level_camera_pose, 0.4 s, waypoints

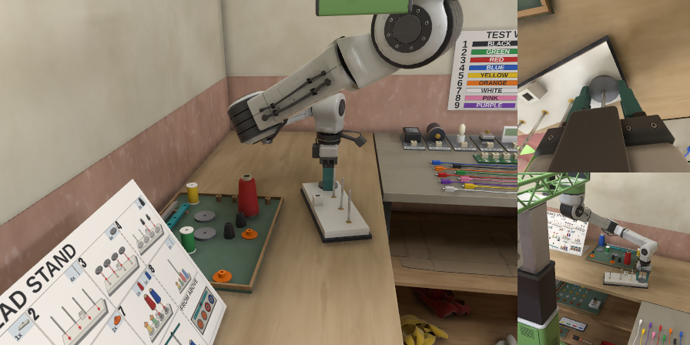R 180 504 1141, 0 100 0, 17 0 98, 53. Base. Camera 548, -2 38 93, 100 4 0
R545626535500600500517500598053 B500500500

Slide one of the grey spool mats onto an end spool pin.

R545626535500600500517500598064
